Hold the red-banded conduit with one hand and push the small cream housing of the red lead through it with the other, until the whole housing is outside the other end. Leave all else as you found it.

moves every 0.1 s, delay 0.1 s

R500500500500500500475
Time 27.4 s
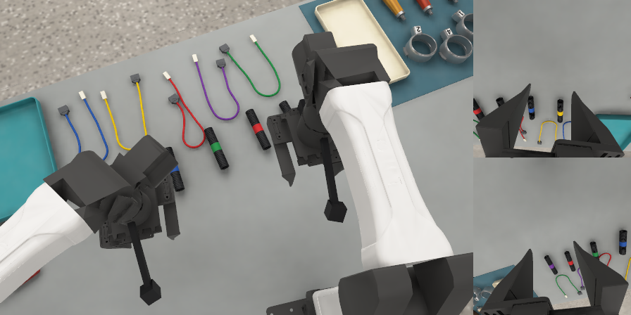C570 R533654291499600499402499478075 L458668266499600497402499480075

R495505510501499501500
R486512525503499502500
R477521543504497503500
R469531560506495503500
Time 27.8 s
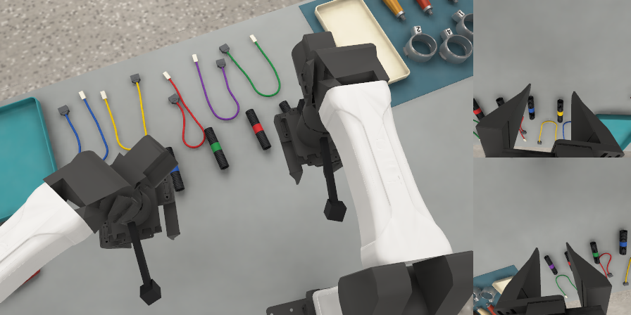C570 R532656293499600498403498477050 L458668266499600497402499480075

R463536572508493504500
R461537575510492504500
R462536575510491505500
R463536574510491505500
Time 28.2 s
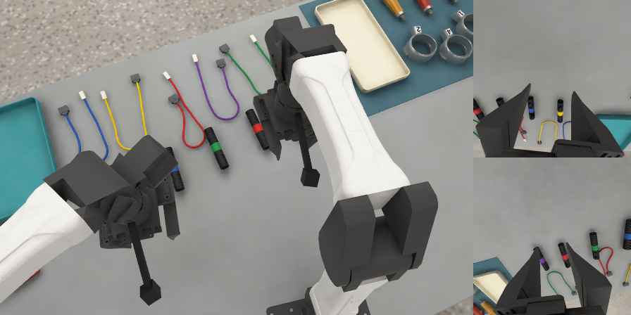C570 R523666310497600502404498471050 L458668266499600497402499480075

R464537573510491505500
R464540571509490504500
R469543557506492504500
R476544537502495502500
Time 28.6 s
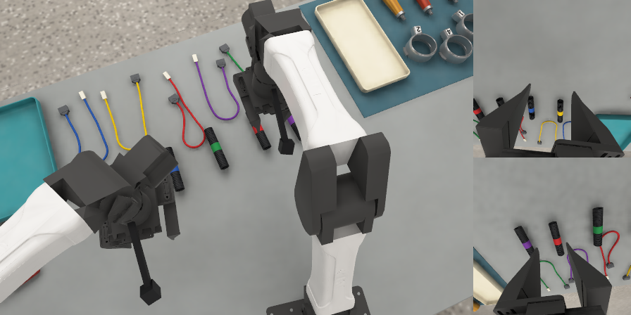C570 R516675327495600508406498465050 L458668266499600497402499480075

R484541518499497502500
R490534506498499501500
R493524502499499501500
R496517498498498500500
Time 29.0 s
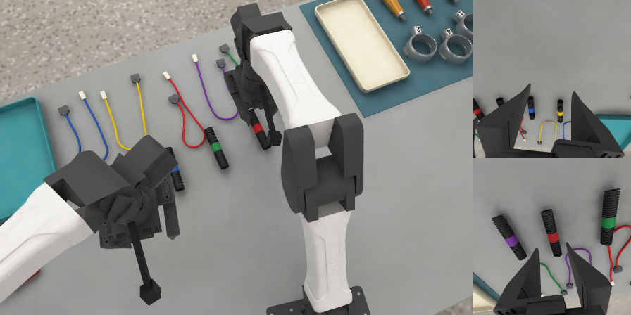C570 R512685334494599509407497463050 L458668266499600497402499480075

R497515495497498499500
R498512495
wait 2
R494511500498497500488
R492512504499497500500
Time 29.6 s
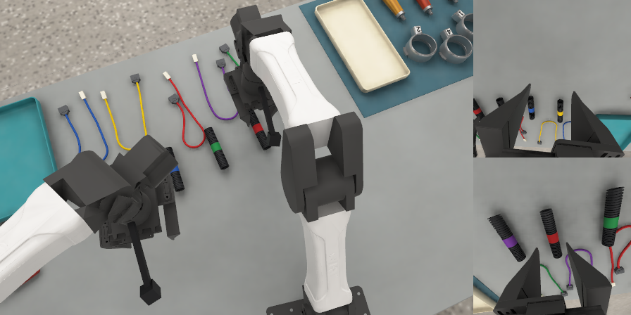C570 R512685334494599509407498463048 L458668266499600497402499480075

R492517505498497500500
R492521505497497499500
R493523505497497499500
R495523503497498499500
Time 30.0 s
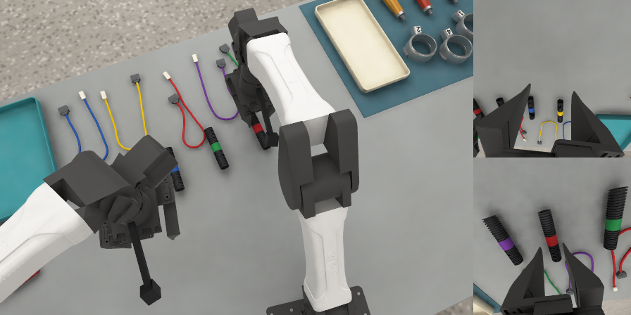C570 R511689334495600506407497463038 L458668266499600497402499480075

R495521503497498499500
R496518503
R495514504499498500500
R495510505
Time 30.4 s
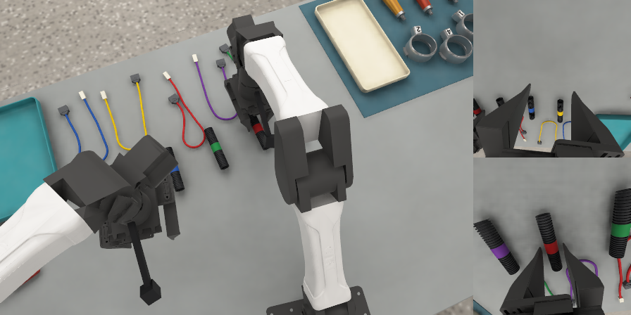C570 R511693333496600503407497463038 L458668266499600497402499480075

R495508505500498500500
hold
hold
R495508505500498500477
hold
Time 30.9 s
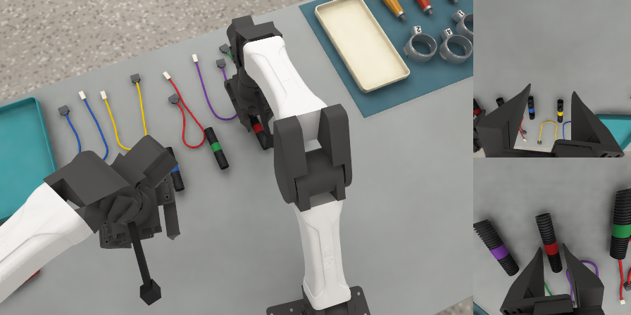C570 R511693333496600502407497463037 L458668266499600497402499480075

hold
hold
hold
R495508504500498501493
R495508504500498501504
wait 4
R493486500502497501500 L494499501502496500500
R491466495503496501500 L487498501503493500500
R487451486 L480498499504489500500
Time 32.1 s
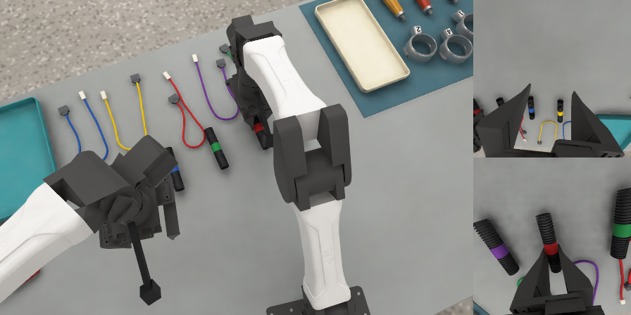C570 R511693333496600502407497462021 L457669265499600496402498479075

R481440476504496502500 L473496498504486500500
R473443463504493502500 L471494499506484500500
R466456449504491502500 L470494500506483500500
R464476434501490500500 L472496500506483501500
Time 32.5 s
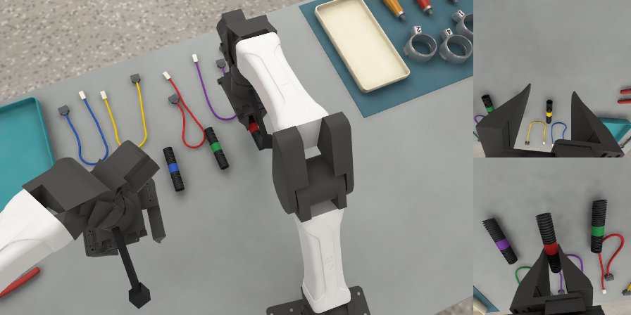C570 R505680327494600506410497457021 L450669263498600496405497468075

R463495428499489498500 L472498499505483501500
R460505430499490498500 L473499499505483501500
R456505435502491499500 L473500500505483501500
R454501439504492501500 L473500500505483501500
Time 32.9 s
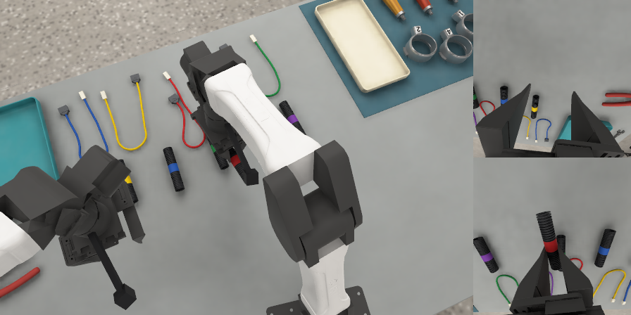C570 R495680304497600499417497445021 L442669261497600497411496455075

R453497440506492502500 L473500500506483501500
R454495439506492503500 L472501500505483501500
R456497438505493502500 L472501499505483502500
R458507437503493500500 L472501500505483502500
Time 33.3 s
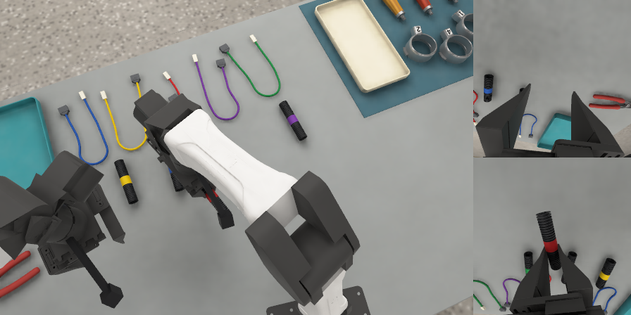C570 R481680285496600500424497435021 L435670260496600498418496443075

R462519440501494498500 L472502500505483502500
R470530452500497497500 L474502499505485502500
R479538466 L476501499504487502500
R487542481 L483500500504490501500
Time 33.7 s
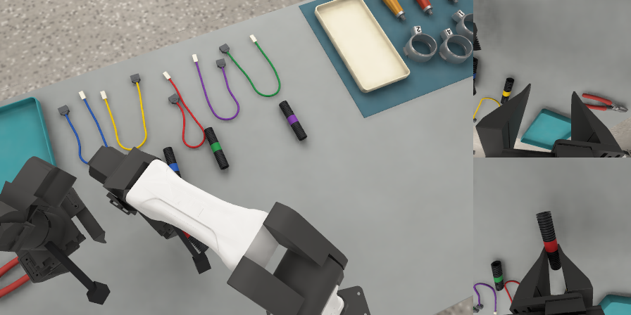C570 R472683270496600500430497428021 L429671259495600499425495434075

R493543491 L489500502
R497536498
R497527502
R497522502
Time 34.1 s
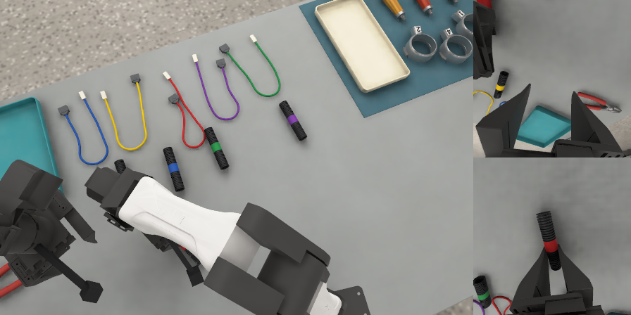C570 R470692266499600498429498429021 L426671258495600500429496430075

hold
hold
R498517502502502500516
R498514502
R499510502
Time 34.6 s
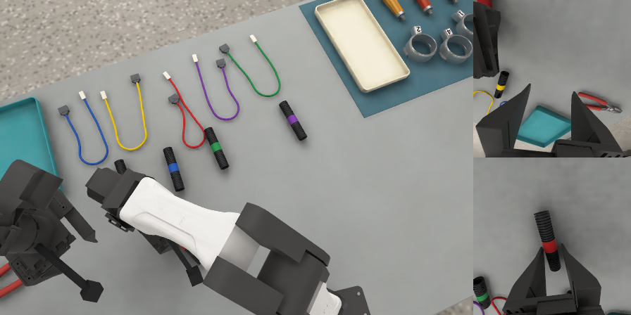C570 R470693266498600499429498430036 L426671258495600500429496430075

R498506501
R497491501501501501500
R496472501
R497456505502500501500
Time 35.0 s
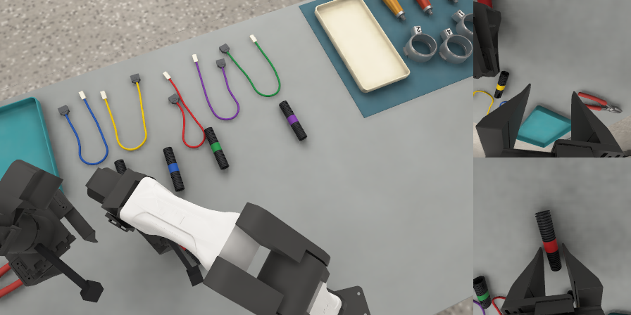C570 R470692266497600499428497431037 L426671258495600500429496430075

R498442512503500502509
R499443532506501507500
R504454552510503509500 L498500503502498501475
R511476569510505508500 L509501507502499501500
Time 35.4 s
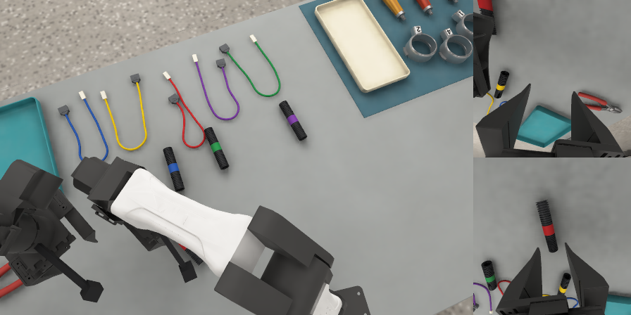C570 R468680272494600502428497431046 L426671258495600500429496430071

R514496580509506506500 L523503512
R510504583509505506500 L539506514502500499500
R503507584509504508500 L553508516501499498500
R499507586510503509500 L557509514500498498500
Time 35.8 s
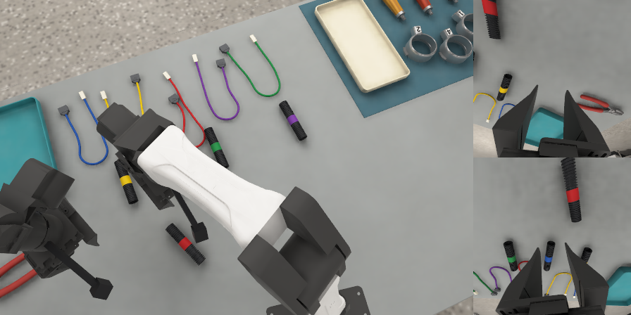C570 R472678293488599510422497438046 L433672260494600499428495431050

R499504588511503510500 L557508510499497499500
R501501589512503511500 L557506510499496500500
R502501589512503511500 L558505509
R503503587512504512500 L558505508
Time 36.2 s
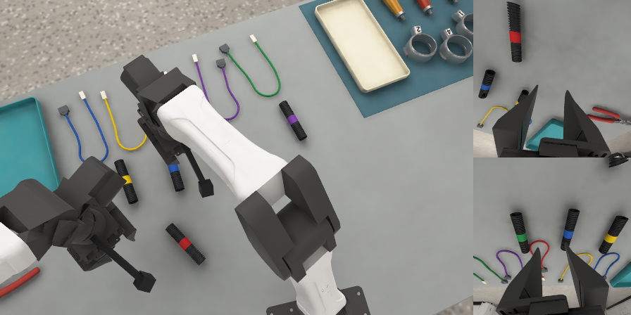C570 R474678316482596521418497442046 L448674263494600500428495431050

R504507580511504511500 L555507507498496500500
R504519559507502508500 L550512505
R504530536503500504500 L544518504497496501500
R501534518500498502500 L532528501
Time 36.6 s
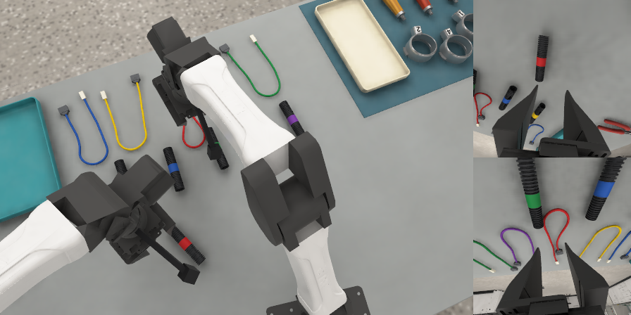C570 R477681335476592530415495447046 L463676266494600500428496430050

R498533507 L520535499
R499527502498498500500 L512535498497497501500
R503523498497500499500 L508530500
L503524497498499501500
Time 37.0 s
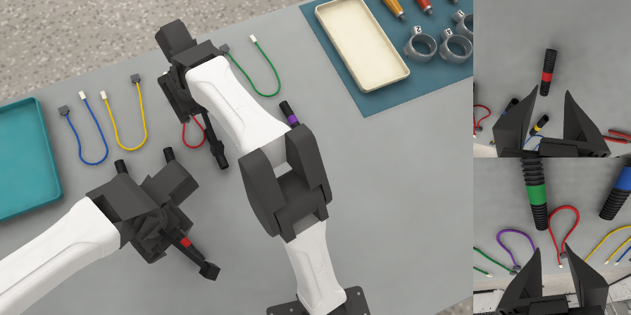C570 R477686337476592530416495447046 L467683266493600498430494429050

R503515498497500499500 L501518496498500501500
L500513496
hold
L501509496498500501500
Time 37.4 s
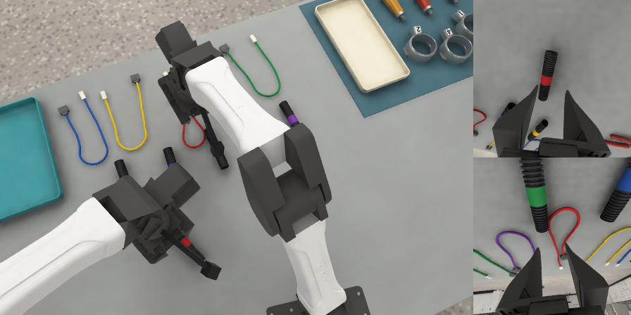C570 R477686337476592530416495447046 L466685266492600498430493429050

hold
hold
R494511502499499500478 L504510507499499500488
R487509504500497500500 L506511516500498499500
R486510505 L507515518500498500500
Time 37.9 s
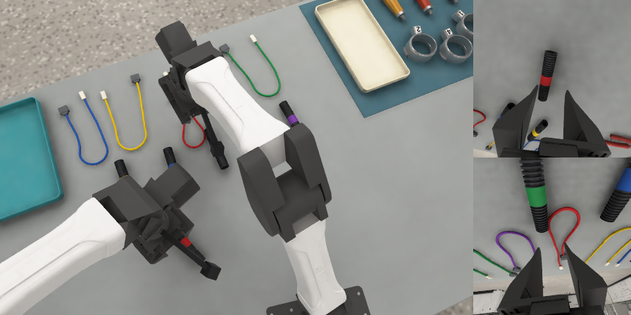C570 R477686337476592530416495446024 L466686266492600498430493429038

R487510506 L508518517499498500500
R490508503 L506518513499498501500
R492508501499498500500 L503519509498499501500
R494509501 L503519507498499501500
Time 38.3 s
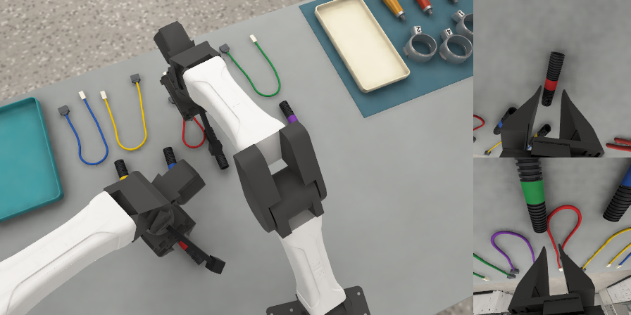C570 R475688337476592529416495446024 L468689268491600497431491428038

R495510501 L503518507498499501500
R495511501 L503514507
R495511501499498500500
R495513501
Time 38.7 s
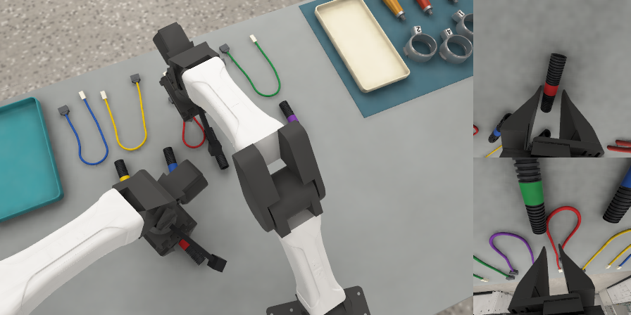C570 R475688337476593529416495446024 L467692268489599494431488429038

R496514501498498499500
R496515500
R496515500
R495513501
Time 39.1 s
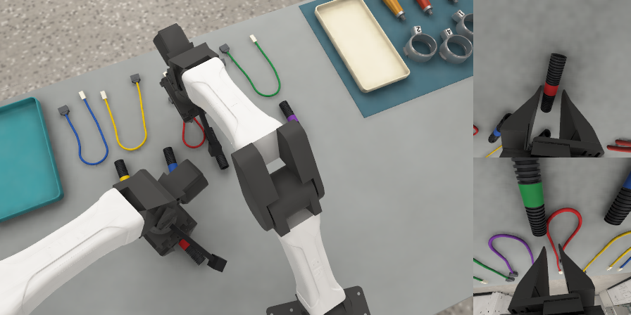C570 R475690337477593528416495446024 L467692268489599494431488429038

R495511501499499500500
R495512501
R496513501498499499500
R496514500
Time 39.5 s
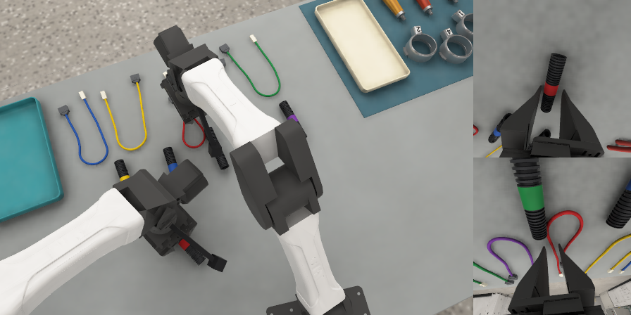C570 R475691337477593527416495446024 L467692268489599494431488429038

R495513500
hold
hold
R495513500498498500492 L503513508500499500495
R494513500498498500486 L503514508499499500488
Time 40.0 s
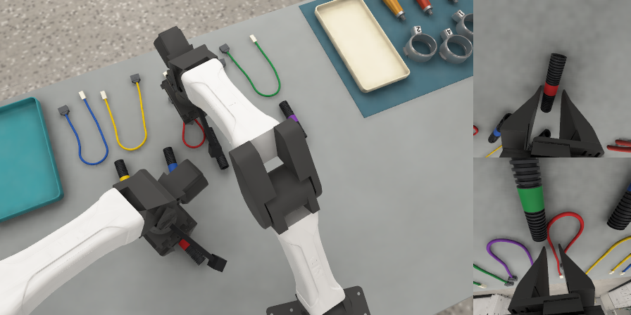C570 R475692337477594527416495446021 L468692268489599494431488428034

R493514499498498500500 L503514506
L502515505499499501494
hold
R492514498498498500491 L501515504499499501493
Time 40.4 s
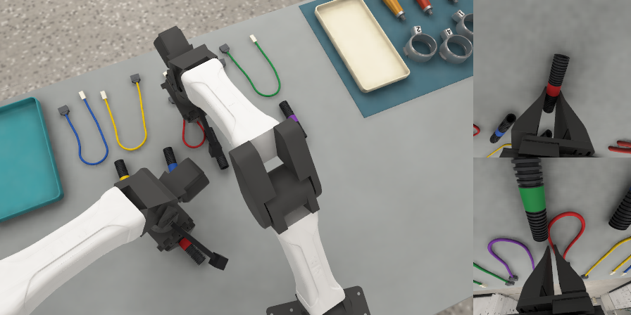C570 R476692337478594527416496446009 L468692269489599494431488428021

hold
R492514498
L501515504499499501504
hold
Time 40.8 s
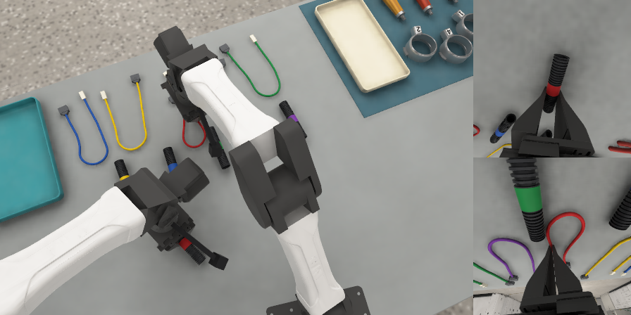C570 R476692337478594527416496446003 L468692269489599494431488428020

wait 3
R488492500501499503500 L498494503502499496500
R483471501503500506500 L494474502505499492500
R477457499505500508500 L490455504508499488500
R473446498506500510500 L487438507511499485500
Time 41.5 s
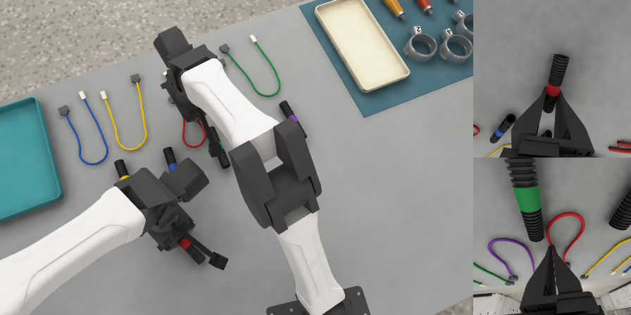C570 R475691337477593527416496446003 L467692269490599494431489428020

R473438496506500511500 L489429516515499481500
R477431495507500511500 L491433523516499479500
R484424499509501515500 L491444527516499479500
R491419502511502518500 L491452531515499479500
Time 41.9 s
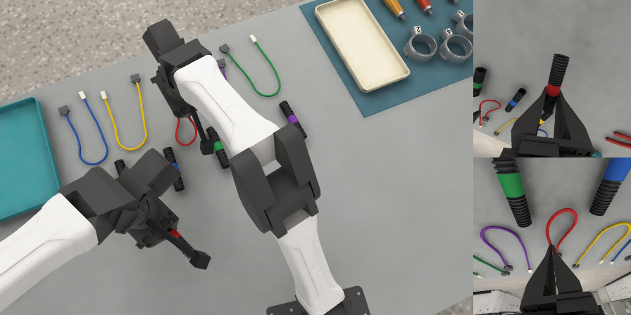C570 R469681337472591531417493445003 L464673273506600508433509426020

R495412503511502520500 L493452538517500478500
R496405504512501521500 L495446543519500476500
R498401506512501522500 L495440546522501475500
R500398507513501523500 L495437546523501475500
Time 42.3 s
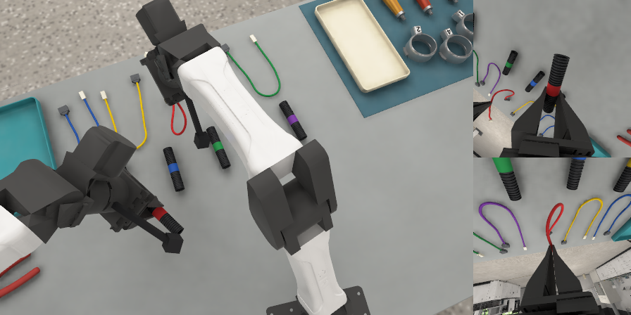C570 R468661338460583539418486445003 L460662282521595521439529426020

R504400500513501524500 L493436544523501475500
R510406487513500525500 L492437543522501475500
R517414469510496520500 L491437543522501475500
R522426454507493513500 L491440543521500475500
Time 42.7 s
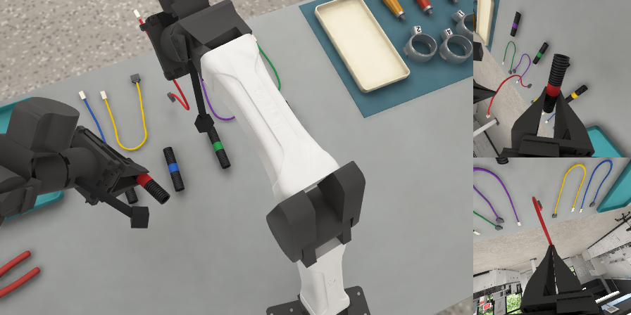C570 R469638339446569549420478444003 L456649294538585536450552431020

R525453440501490505500 L491456544517500476500
R528482430495489499500 L491473544514500477500
R532506422491489494500 L490477547514500477500
R534518419489489492500 L490479549514500477500
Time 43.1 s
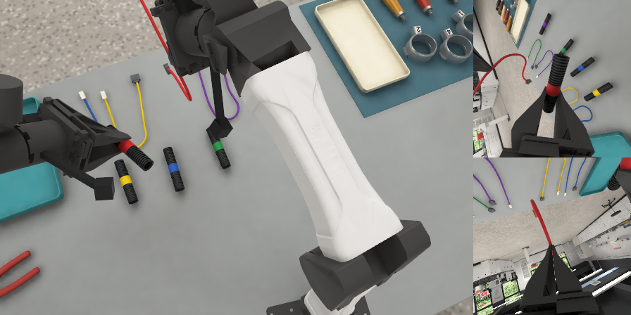C570 R476621326438560550426476438003 L452639306551571548463569438020

R534515422490489492500 L488482550514500476500
R532506426493489494500 L487483549514500476500
R532500427495489495500 L487484543514501478500
R533500428495489496500 L488486536513501480500
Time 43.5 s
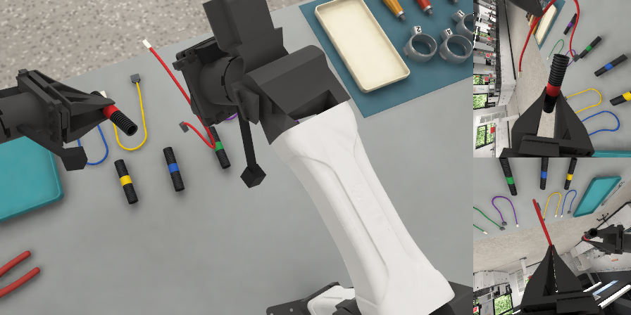C570 R485625306439569540429475435003 L447634319561554558478582446020

R530503434495490496500 L492491526
R526505444495491496500 L497498516506501491500
R517506462496494497500
R510506479 L501505504
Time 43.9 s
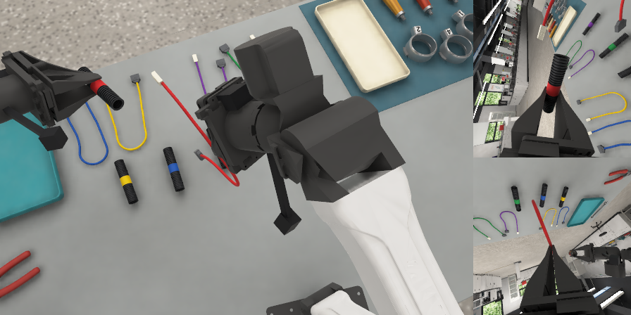C570 R493623290439571535433476430003 L444630326566541563488588455020

R505506490497498498500
R502505495498499499500
hold
hold
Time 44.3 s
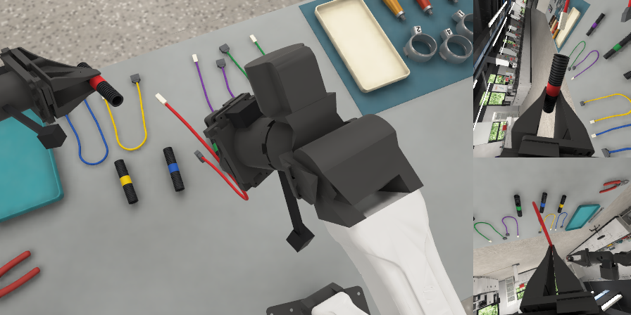C570 R494624287439572533433476429003 L444630327566539564489589456020

hold
hold
hold
hold
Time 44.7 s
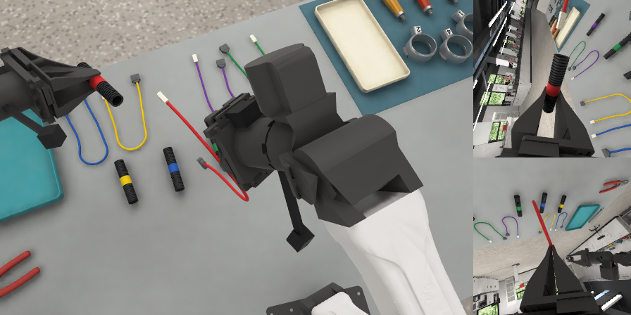C570 R494624287439572533433476429003 L444630327566539564489589456020

hold
hold
hold
hold
